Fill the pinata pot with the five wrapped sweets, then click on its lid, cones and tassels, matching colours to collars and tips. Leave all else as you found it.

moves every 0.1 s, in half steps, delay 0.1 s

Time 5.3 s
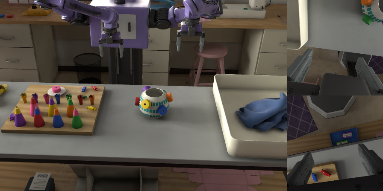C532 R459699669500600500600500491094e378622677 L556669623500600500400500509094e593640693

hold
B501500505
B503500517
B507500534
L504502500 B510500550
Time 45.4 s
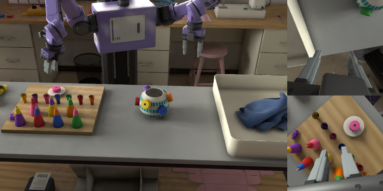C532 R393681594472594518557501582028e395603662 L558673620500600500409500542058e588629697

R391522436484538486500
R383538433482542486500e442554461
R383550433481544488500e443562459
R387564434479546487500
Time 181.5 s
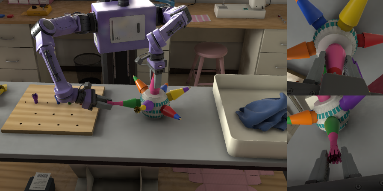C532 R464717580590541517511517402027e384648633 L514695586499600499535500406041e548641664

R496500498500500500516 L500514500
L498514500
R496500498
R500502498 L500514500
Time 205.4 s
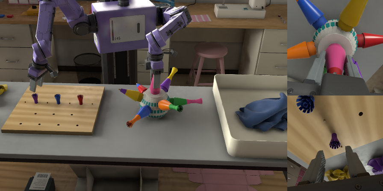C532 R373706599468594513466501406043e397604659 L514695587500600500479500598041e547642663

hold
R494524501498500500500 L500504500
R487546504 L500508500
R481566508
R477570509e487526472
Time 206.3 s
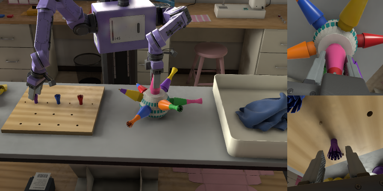C532 R369720601468594512466500406043e394609653 L514695587500600500479500598041e547642664

hold
R500502498500500502481
hold
hold
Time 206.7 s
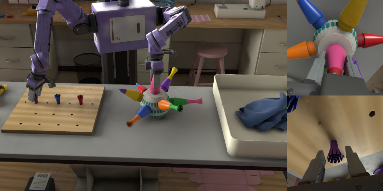C532 R369721601468594512466500406027e395609652 L514695587500600500479500598041e547642663

hold
R500496500
R502478500500500498497
R504456497499500496500
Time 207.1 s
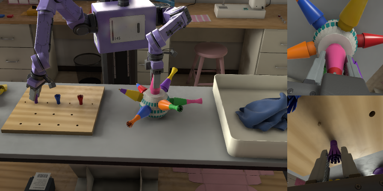C532 R369720601468594512466500406026e395609653 L514695587500600500479500598041e547642663

R524442483498498488500e479484536
R547440465497498475500
R577446451496496465500
R600452444497496457500
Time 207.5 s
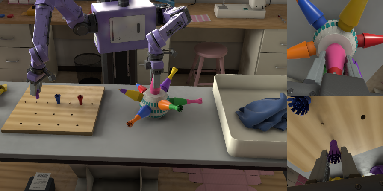C532 R375711597478597510467502406026e391607658 L514695587500600500479500598041e547642663

R618456446496494453500e464516502
R627460449496494451500e464520498
R634462458494494451500e466522496
R637466465496494451500e471522492
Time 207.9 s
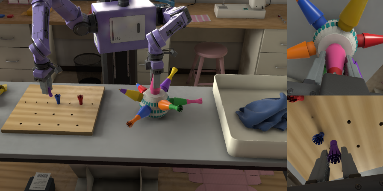C532 R395704589504600507471508405026e385610658 L514695587500600500479500598041e547642663

R640468473496494451500e473524491
R642468479496494451500e475524489
R643472488494494451500e475526489
R644474494494496451500e475528487
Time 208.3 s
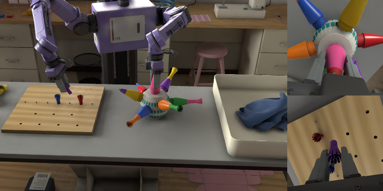C532 R418699585530595505478512403026e382613656 L514695587500600500479500598041e547642663

R645478500494496449500
R642482506496496449500
R640488511496494451500
R633494515496494453500
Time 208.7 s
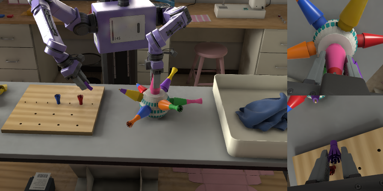C532 R442695585555583504485515402026e378618653 L514695587500600500479500598041e547642663

R619504515495496459500
R601510511496498465500
R568512506499500478500
R536508502499500488500
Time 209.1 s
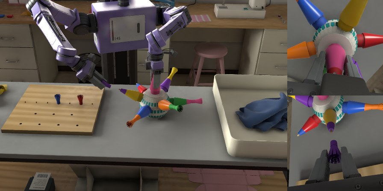C532 R459696587571571504490515402026e378624649 L514695587500600500479500598041e547642663

R512506501
hold
hold
hold
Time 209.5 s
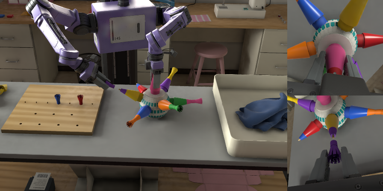C532 R461697588572569504490515402027e377625648 L514695587500600500479500598041e547642663

hold
R510508499e501508494
R518514500
R524516501
R524514499
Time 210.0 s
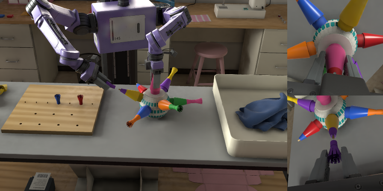C532 R462698588572569504491516402027e378626647 L514695587500600500479500598041e547642664

R524512499
R522512499
R520510499
R520510499
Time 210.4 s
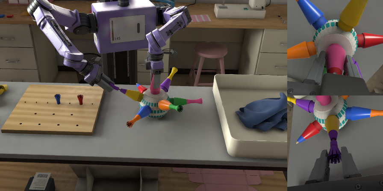C532 R466700588572569504490516402027e380626645 L514695587500600500479500598041e547642664

R514508498
R510506499
hold
hold
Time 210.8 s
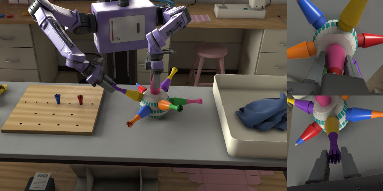C532 R468701588572569504490515402027e381626644 L514695587500600500478500598041e547642663

R506504499
R502502500
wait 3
R500500500
R498500500
hold
hold
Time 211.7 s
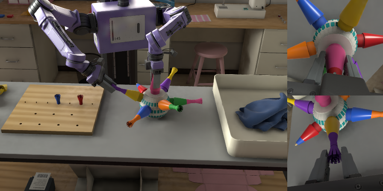C532 R468701588572569504490515402027e381626645 L514695587500600500478500598041e547642664

R498500500500500500516
hold
hold
hold
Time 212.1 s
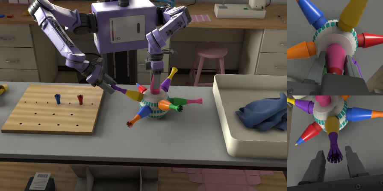C532 R467701588572569504490515402043e381626645 L514695587500600500478500598041e547642664

R496496498
R478480497502498502500
R454460496503496506500
R434450498506492519500
R421452500508486529500
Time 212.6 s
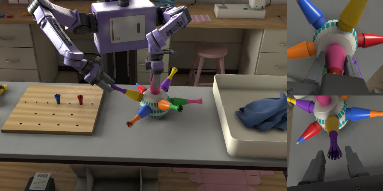C532 R463697588571570505491516402043e379623648 L514695587500600500478500598041e547642664

R413462503509484537500
R407474505509482541500e522466517
R400490510506484545500e520468517
R400504514504484547500e518470516
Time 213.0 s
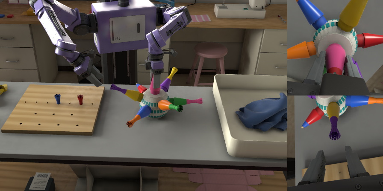C532 R449690588555583514496519402043e382617651 L514695587500600500478500598041e547642663

R401514520500486546500 L500504500
R405520522498488546500 L500500500500498500500
R408522525496490548500 L500500500500488500500
R412524525494492548500 L500500500500472500500
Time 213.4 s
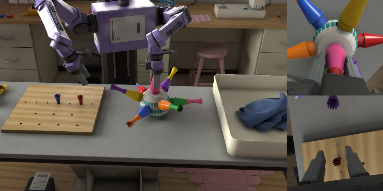C532 R432692591531594517498519402043e385612655 L514695587500600500478500598041e547642664

R416524524492494547500 L500500500500446500500
R418522524490496547500e529466528 L500500500500424500500
R421522522490500547500e533468528 L500500500500406500500
R423522521488502547500e537468525 L500500500500396500500
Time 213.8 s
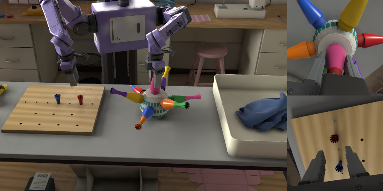C532 R418696595505599513497513401043e390606660 L514695587500600500449500586041e547642663

R425526519488502547500 L500500500500394500500
R432530516488502545500 L500500500500400500500
R440538511489502541500 L500500500500418500500
R453544508490502535500 L500500500500440500500
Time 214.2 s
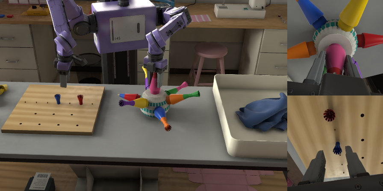C532 R406701598479598507493505400043e398602662 L514695587500600500410500543041e547642663

R469534504493502525500 L500500500500464500500
hold
R494506501
hold
